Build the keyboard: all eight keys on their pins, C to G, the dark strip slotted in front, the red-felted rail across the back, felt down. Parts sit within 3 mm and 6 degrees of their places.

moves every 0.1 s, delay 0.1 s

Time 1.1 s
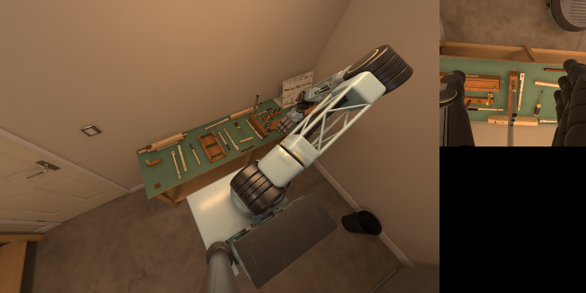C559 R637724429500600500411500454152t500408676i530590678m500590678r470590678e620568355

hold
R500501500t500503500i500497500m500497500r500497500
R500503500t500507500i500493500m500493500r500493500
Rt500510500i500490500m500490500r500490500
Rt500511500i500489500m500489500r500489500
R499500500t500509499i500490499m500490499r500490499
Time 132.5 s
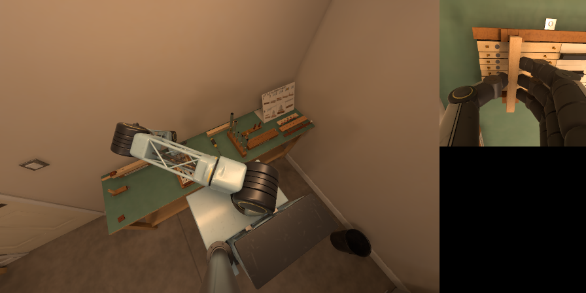C559 R416781394503600493546492412010t500482676i530516678m500516678r470515678e416619330

hold
R501499500
R501499500500500499500
hold
hold
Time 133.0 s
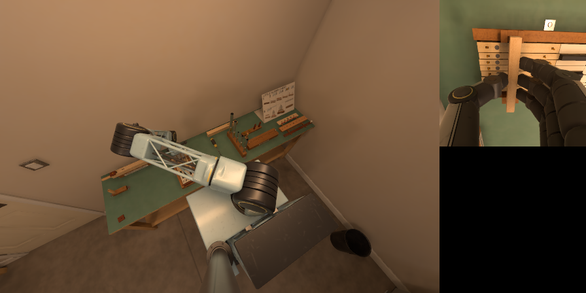C559 R416781394504600493546492412010t500482676i530516678m500516678r470515678e416619330

R500501500500499500500
R500502500500498501500
R499503499500498501500
R499503499
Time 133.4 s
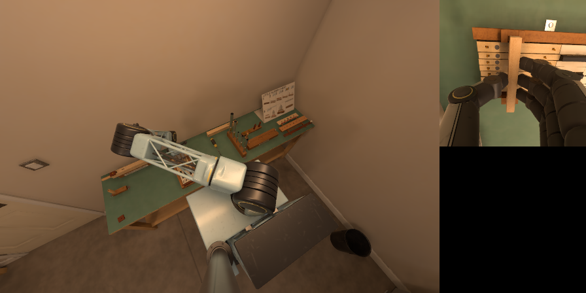C559 R416782394503600493548492413010t500482676i530516678m500516678r470515678e416620330

R500505500
R500505500
R500505500
R500504500
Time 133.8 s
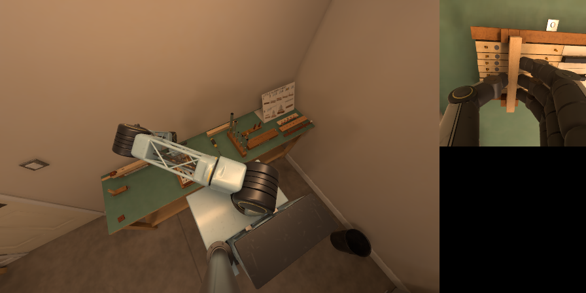C559 R416784394503600493548492413010t500482676i530516678m500516678r470515678e416621330

R500505500
R500506500
R501507500
R500499500
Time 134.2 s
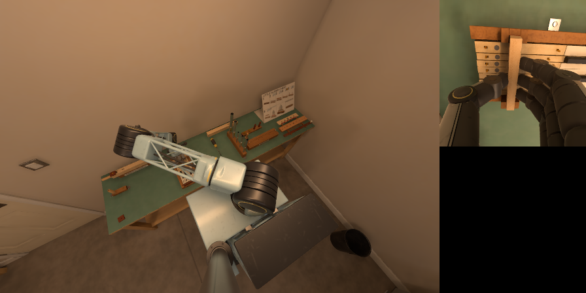C559 R416786394504600493548492413010t500482676i530516678m500516678r470515678e416623330

R501497500
hold
hold
hold
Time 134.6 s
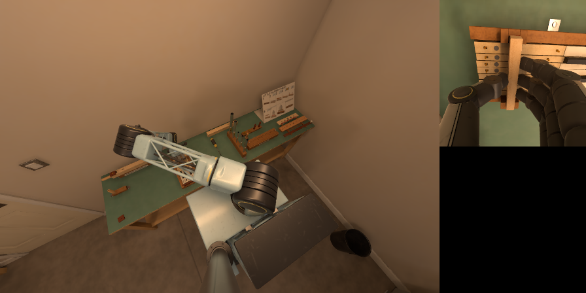C559 R416785394503600493548492413010t500482676i530516678m500516678r470515678e417622331

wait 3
R499500501
R498500500
R499501500
R500502500
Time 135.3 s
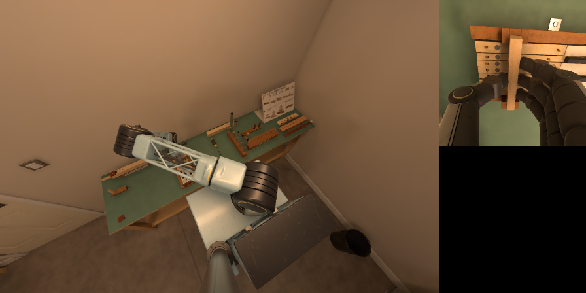C559 R415785394503600493548492413010t500482676i530516678m500516678r470515678e416623331

R501503500
R501504500
R501504500
hold
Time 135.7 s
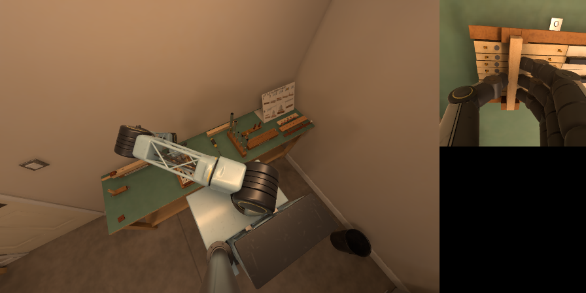C559 R416787394503600493548492413010t500482676i530516678m500516678r470515678e417624331

hold
Rt500516494i500490497r500490497
R500500500t500507498i500496499m500496499r500496499
Rt500499500i500501500m500501500r500501500
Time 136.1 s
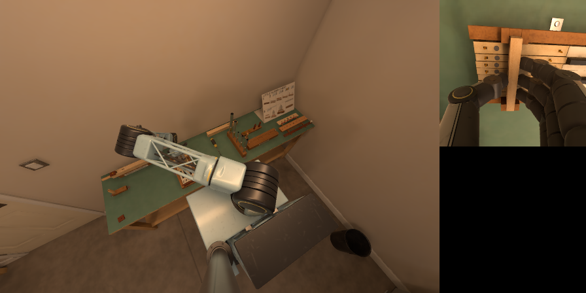C559 R416787394503600493548492413011t500482676i530517679m500516678r470515678e417624331

hold
Rm500501500
Rt500500499i500501500r500501500
Rt500498500i500502500m500502500r500502500
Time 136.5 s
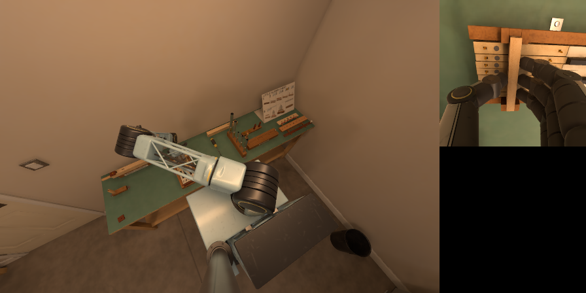C559 R416787394503600493548492413014t500480676i530518679m500518678r470517678e417624331

Rt500494499i500506499m500506499r500507499
Rt500493499m500506499
Rt500495500m500504500r500505500
Rt500498500
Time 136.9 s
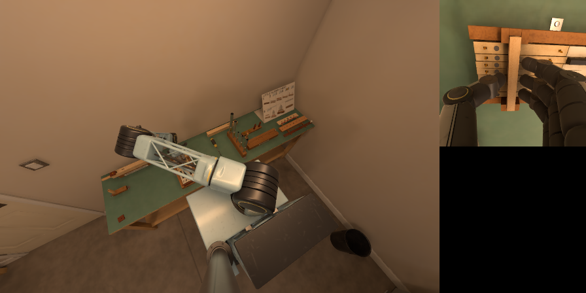C559 R416787394503600493548492413025t500474675i530523678m500523678r470523678e417624331

R500496500
R500490500
R500479500t500496500i500504500m500504500r500504500
R501466500t500493500i500507500m500508500r500507500
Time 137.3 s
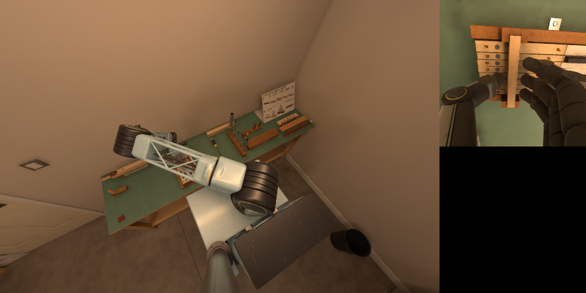C559 R416783394503600493548493413027t500474676i530525678m500524678r470524678e416620330

R502455499t500490500i500510500m500511500r500510500
R505451495t500488500i500511500m500512500r500511500
R510453490t500489500i500511500m500511500r500511500
R518459483
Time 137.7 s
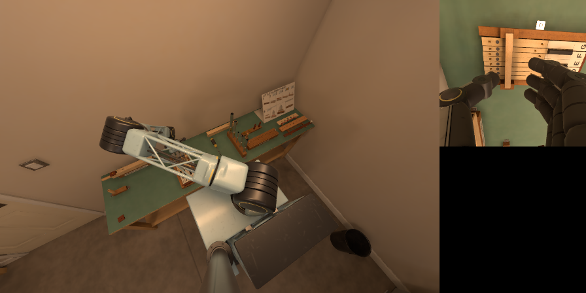C559 R418763392503600494548493413051t500462676i530536678m500537678r470536678e417602325

R525466476
R529472471
R529478472499499499500
R524483477
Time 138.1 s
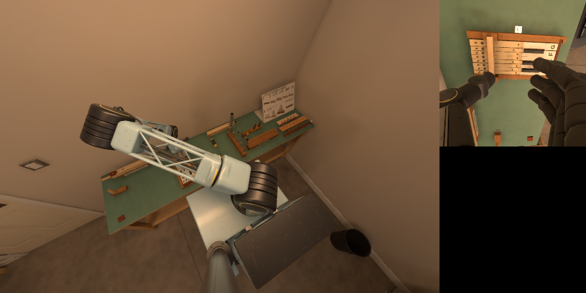C559 R429750381503600494549493413059t500458676i530540678m500540678r470540678e419585321

R516489485
R508495493
R502499498
hold
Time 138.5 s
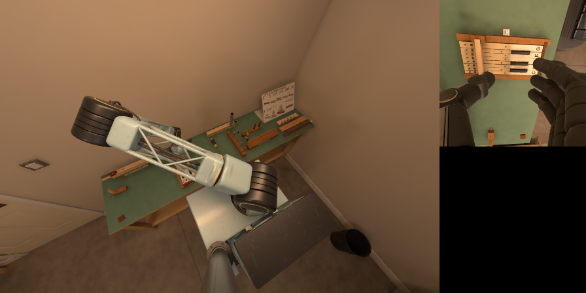C559 R433747376503600493549492413059t500458676i530541678m500541678r470540678e421580319

hold
hold
hold
hold
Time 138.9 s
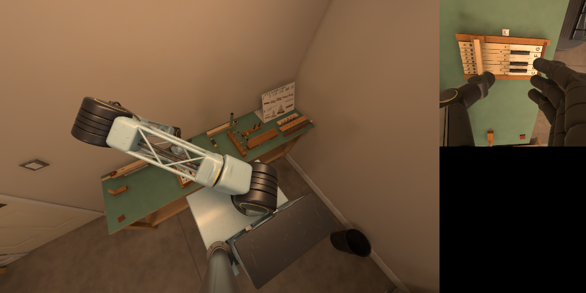C559 R433747376504600493549492413059t500458676i530541678m500541678r470540678e420581319

hold
hold
hold
hold
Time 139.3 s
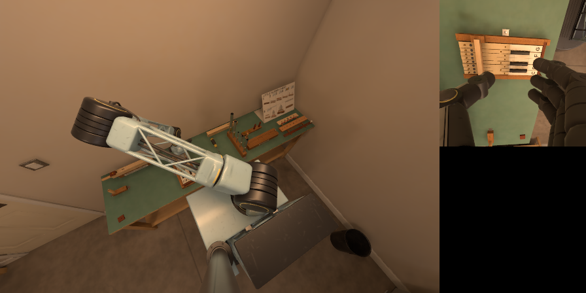C559 R433747376504600493549492413059t500458676i530541678m500541678r470540678e420581319

done
